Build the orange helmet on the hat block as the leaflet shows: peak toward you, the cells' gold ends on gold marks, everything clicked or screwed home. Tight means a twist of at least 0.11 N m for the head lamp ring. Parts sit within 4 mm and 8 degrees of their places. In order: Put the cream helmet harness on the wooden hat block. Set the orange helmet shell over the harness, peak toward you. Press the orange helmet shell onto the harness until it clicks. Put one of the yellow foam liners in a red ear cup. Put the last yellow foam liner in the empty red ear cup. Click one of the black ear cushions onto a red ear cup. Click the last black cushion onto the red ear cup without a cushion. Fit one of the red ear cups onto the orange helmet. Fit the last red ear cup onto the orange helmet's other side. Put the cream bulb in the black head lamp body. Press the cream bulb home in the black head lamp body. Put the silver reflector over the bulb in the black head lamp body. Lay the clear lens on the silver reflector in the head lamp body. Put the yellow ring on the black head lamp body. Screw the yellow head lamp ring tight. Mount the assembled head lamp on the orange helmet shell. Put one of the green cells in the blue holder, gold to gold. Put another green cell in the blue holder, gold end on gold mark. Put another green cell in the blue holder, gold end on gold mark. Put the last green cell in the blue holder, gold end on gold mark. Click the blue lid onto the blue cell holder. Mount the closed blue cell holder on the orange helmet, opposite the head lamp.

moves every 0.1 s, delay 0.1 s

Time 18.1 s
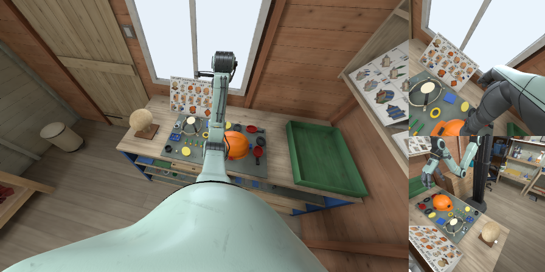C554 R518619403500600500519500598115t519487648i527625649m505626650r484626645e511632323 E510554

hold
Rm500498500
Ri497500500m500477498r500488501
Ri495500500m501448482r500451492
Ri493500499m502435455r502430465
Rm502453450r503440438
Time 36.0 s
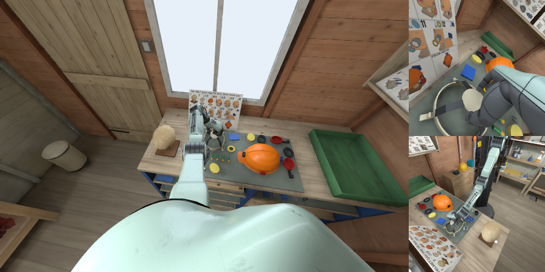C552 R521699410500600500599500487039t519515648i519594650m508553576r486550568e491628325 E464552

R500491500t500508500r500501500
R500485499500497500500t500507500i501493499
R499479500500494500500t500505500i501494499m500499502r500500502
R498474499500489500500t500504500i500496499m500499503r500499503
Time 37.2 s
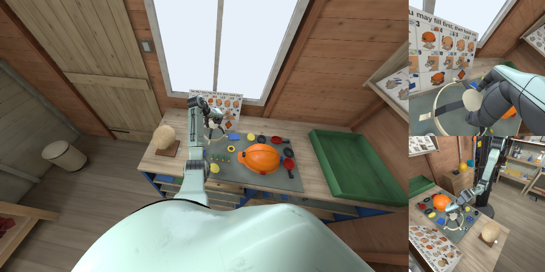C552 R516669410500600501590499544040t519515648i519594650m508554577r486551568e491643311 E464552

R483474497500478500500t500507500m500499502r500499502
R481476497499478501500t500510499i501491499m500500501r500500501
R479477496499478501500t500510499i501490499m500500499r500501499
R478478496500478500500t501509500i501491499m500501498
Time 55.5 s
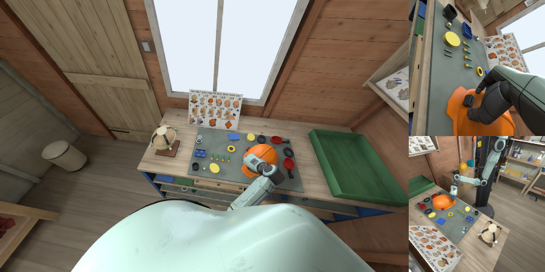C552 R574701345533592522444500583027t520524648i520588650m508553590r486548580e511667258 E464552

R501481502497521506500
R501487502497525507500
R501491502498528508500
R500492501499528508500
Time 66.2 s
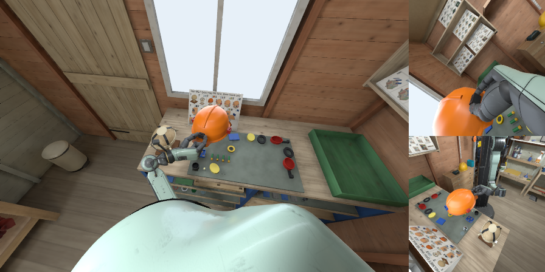C552 R493636356549503587587500451011t519536648i520578650m509554575r486552567e483669254 E464552

R455479505504493498500
R455479505504493498500
R455479504504493498500
R455479504504493498500t510536485
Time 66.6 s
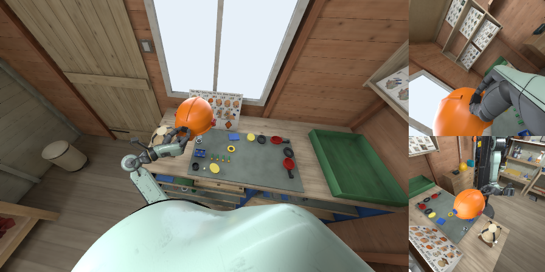C552 R473627359540499592592500460011t519536648i520578650m509554575r486552567e475667260 E464552

R456480504505493498500
R456479504505493498500
R455479504504493498500
R455479504504493499500
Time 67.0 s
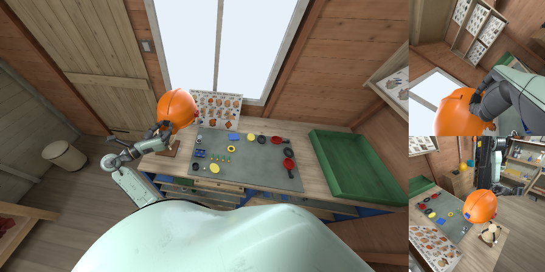C552 R453618361531494595595500469011t519536648i520578650m509554575r486552567e464664266 E464552

R457480504504493499500
R461482504504494499500
R467484503504495499500
R477488502503496499500
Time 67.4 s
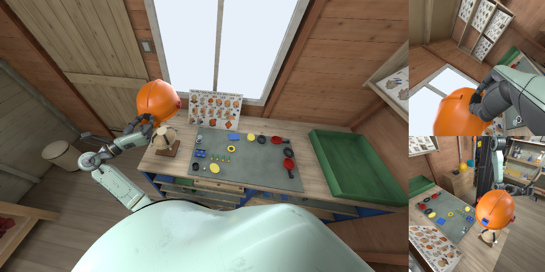C552 R436611363523491597597500477011t519536648i521578650m509554575r486552567e453659270 E464552

R486493501503497499500
R494496500
hold
hold
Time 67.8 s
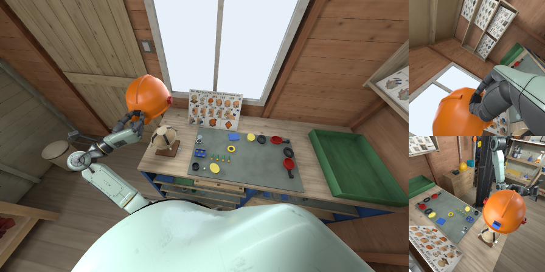C552 R426606364518488598598500482011t519536648i521578650m509554575r486552567e449656271 E464552

hold
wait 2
R501499500502500501500
hold
hold
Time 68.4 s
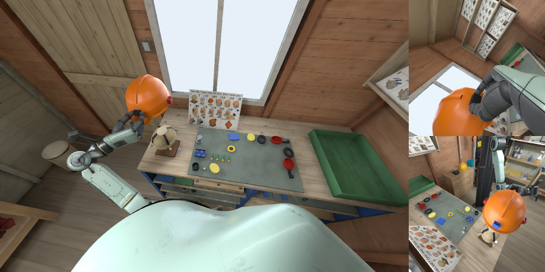C552 R426606364518488598598500482011t519536648i521578650m509554575r486552567e449656271 E464552

hold
R501500500
R501504500e500505500
R500509499e500511500
R500514499e500517500
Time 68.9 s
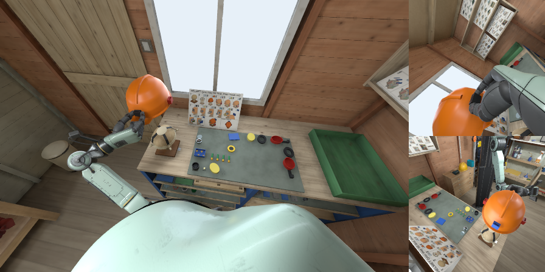C552 R427606364518488598598501482011t519536648i521578650m509554575r486552567e449656271 E464552

R500519500e500520500
R500523500e501522499
R500525500e502522499
R501523499e501521499
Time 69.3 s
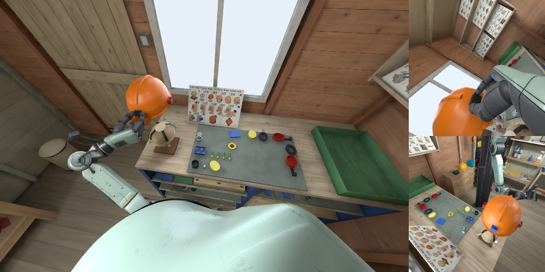C552 R426607364518488598598500482011t519536648i521578650m509554575r486552567e449655271 E464552

R501519499e501520500
R500517500e500519500
R500518500e500519500
R500518500e500519500
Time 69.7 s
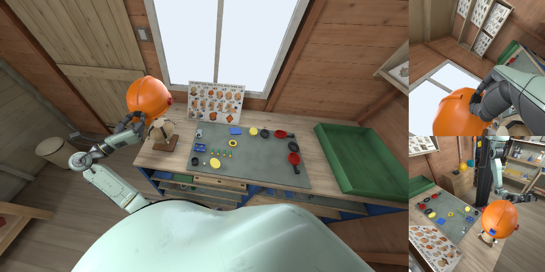C552 R426608364518488598598500482011t519536648i521578650m509554575r486552567e450656271 E464552

R501518499e500520500
R501519499e500521500
R500520500e500521500
R500519500e500520500
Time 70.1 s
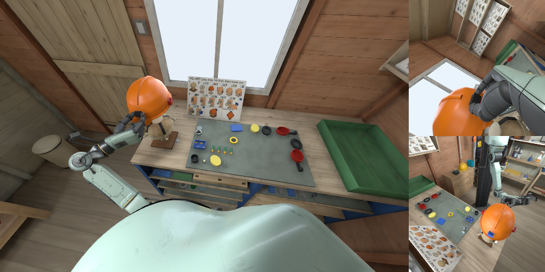C552 R427608364518488598598500482011t519536648i521578650m509554575r486552567e450656271 E464552

R500519500e500520500
R500518499e500520500
R500518499e500520500
R501518500e500520500
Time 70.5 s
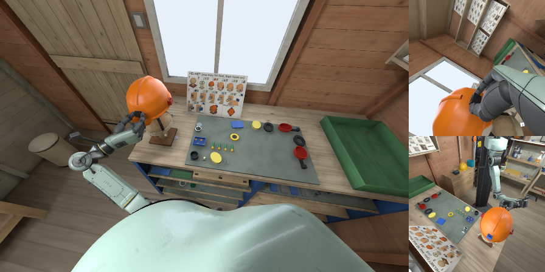C552 R426608364518488598598500482011t519536648i521578650m509554575r486552567e450656271 E464552

R501519500e500520500
R500519500e500520500
R500516500e499520500
R500511499e498518501
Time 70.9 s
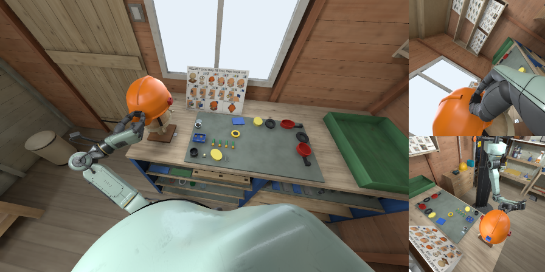C552 R426608364518488598598500482011t519536648i521578650m509554575r486552567e450656271 E464552

R500506499e499511501
R500501500
R501499500
hold
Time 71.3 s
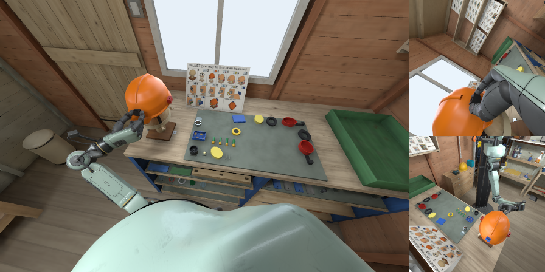C552 R426606364518488598598501482011t519536648i521578650m509554575r486552567e449656271 E464552

hold
hold
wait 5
R500505500501501500500
R499511500500502500500
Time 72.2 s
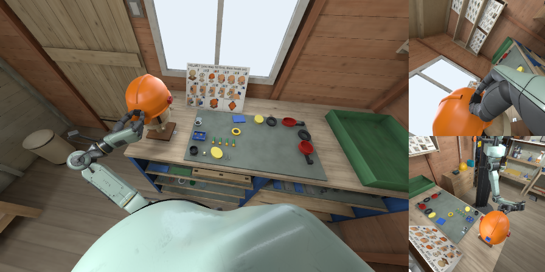C552 R427606364518488598598500482011t520536648i521578650m509554575r486552567e449656271 E464552

R498518500500503501500
R498523500500503502500
R499523500500503501500
R499521500500502500500
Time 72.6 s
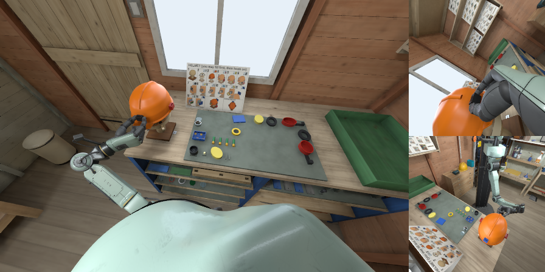C552 R426615364523490597597502477011t519536648i521578650m509554575r486552567e449656271 E464552

R500519500
R500517499
R501512499
R500508500
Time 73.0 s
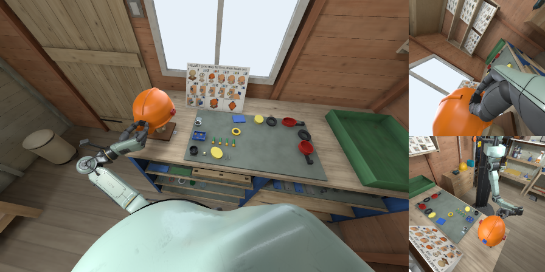C552 R426624364524491597597502476011t519536648i521578650m509554575r486552567e450657270 E464552

R500503500
hold
hold
hold
hold
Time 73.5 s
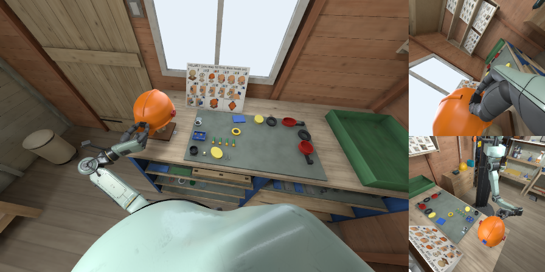C552 R426625364524491597597502476011t520536648i521578650m509554575r486552567e450657270 E464552

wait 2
R500501500t510535486i508462482
R500503500
R501505499501500501500
R501506499
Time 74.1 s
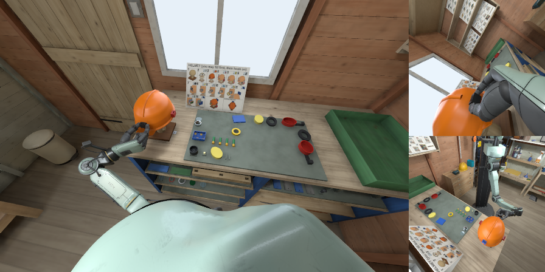C552 R426626364524491597597502476011t520536648i520578650m509554575r486552567e451657270 E464552

R500505500
R500504500
R500502500500500500500
R500499500498500500500
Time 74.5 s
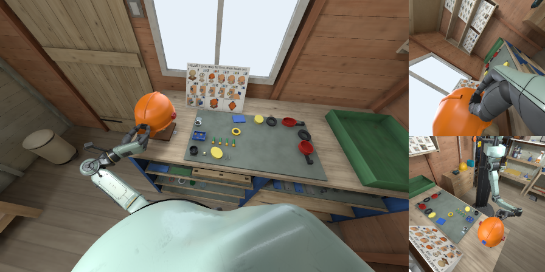C552 R426629364524492597597503476011t520536648i520578650m509554575r486552567e451658270 E464552

R500497499494500502500
R500497499489500503500
R500496500486499503500
R500496500486499503500t505536485
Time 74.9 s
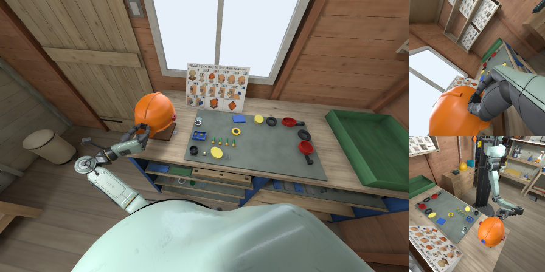C552 R426629364524506597597502476012t523535648i521577649m509554575r486552568e450657270 E464552

R500497500488500503500
R500499501489500503500t503528490i505472489
Rt501510498i501490498
Rt501500500i500501500
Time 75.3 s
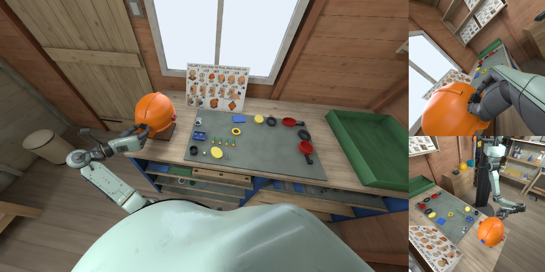C552 R426628364522524595597502477012t523534648i521577649m509554575r486552568e447655272 E464552

R501500500t501500500
Rt501500500
Rt501500500i500500499
Rt501498500i500502500
Rt500492499i499507500m500499504r500499503
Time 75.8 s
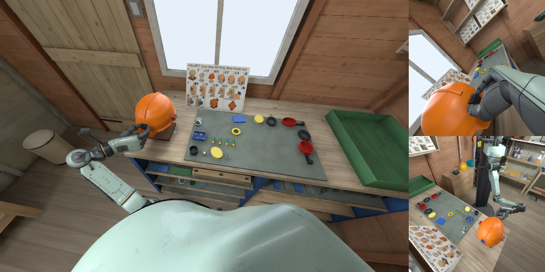C552 R426628364522524594597502477016t523532649i520579649m509554575r486552568e447655272 E464552

Rt498488499i499512500m500498508r500499506
Rt497491500i499510500m499499510r500499506
Ri500505501m499499508r500499506
Rm500500506r500498505
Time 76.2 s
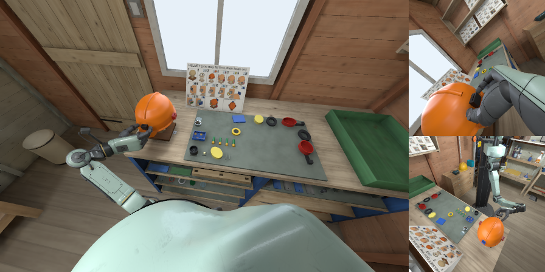C552 R426628364522524595597503477031t521521648i519591649m508552584r486551574e447655272 E464552

Rr500498505
Rt499501500i500499500
hold
Rm499500501
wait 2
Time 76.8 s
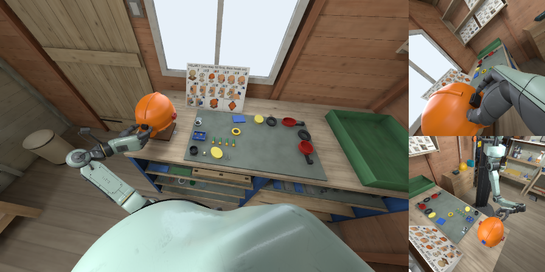C552 R426628364522524595597503477031t519522648i520591650m508552589r487548579e447655272 E464552

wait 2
R499498497
R499496493
R498494487499500500500
R497491482498498500500
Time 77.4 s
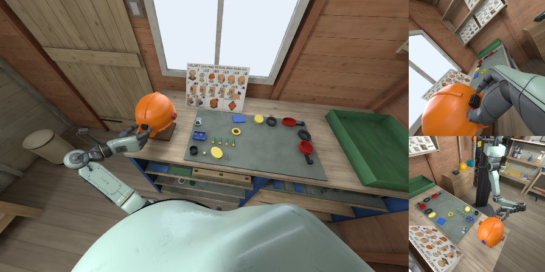C552 R425627362522524594597503477031t519522648i520591650m507552590r487548579e447655272 E464552

R498488482497493500500
R498486486496489500500t500501500i500498499
R499485494493483499500t500504500i500494500
R500485502491478498500i500495500
